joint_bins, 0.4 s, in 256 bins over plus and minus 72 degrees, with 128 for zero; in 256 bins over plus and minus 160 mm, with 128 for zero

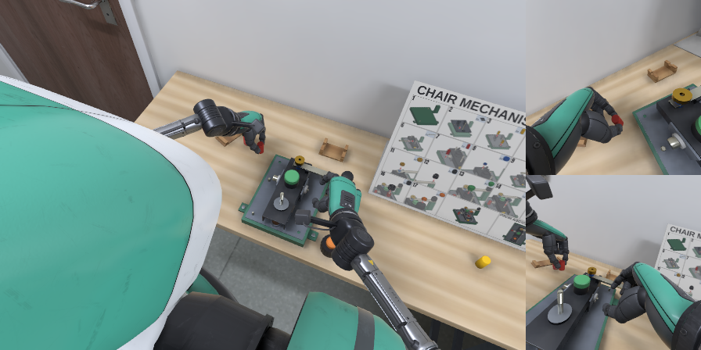R joints 12 49 -50 108 -15 -26 91, 458 -103 912, 33 46 -83, 93 0 37, 20, tips 15 23 124, 15 71 125, 6 44 74, -10 40 66, -21 39 60. L joints 33 29 -50 83 27 -50 48, 547 94 880, 0 -26 -96, -100 0 0, 5, tips 15 -32 125, 15 -60 126, 6 -45 64, -10 -42 57, -22 -42 52. Torso joints 397. Base. Camera 9 -166 1664, 49 23 -84, 41 -91 -1

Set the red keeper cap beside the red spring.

127 127 128 125 126 130 130 51 128 128 128 128 128 128 128 128 128 128 128 128 128 128 128 128 125 127 117 128 136 125 0 128 128 128 128 128 128 128 128 127 128 127 128 128 128 128 128 128 128 128
